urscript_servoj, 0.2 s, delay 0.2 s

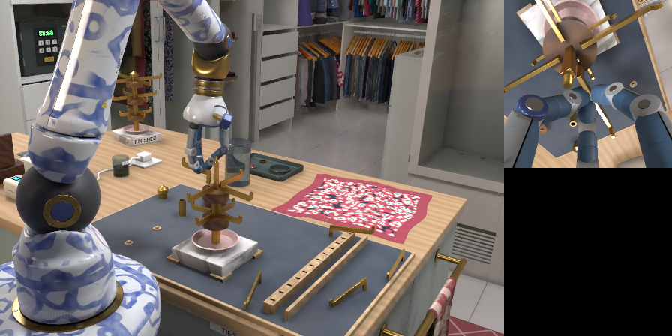R joints 34 13 43 111 -7 63 -109, 431 40 207, -7 5 -100, -52 85 8, 0, tips 0 -6 146, 9 6 146, -6 2 146. Torso joints 591. Base. Camera -376 -604 572, 79 51 -34, 55 -83 3
servoj([0.5884, 0.2342, 0.7508, 1.9441, -0.1160, 1.0920, -1.9056])
rq_move(255)
set_thumb([0.000, -0.006, 0.146])
set_index([0.009, 0.006, 0.146])
set_middle([-0.006, 0.002, 0.146])
set_torso([0.591])
set_base([0.000, 0.000, 0.0000])

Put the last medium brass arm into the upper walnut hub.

servoj([0.6012, 0.2124, 0.7516, 1.9734, -0.1119, 1.0502, -1.9255])
rq_move(210)
set_thumb([0.000, 0.016, 0.131])
set_index([-0.020, -0.011, 0.123])
set_middle([0.020, -0.012, 0.124])
set_base([0.000, 0.000, -0.0002])
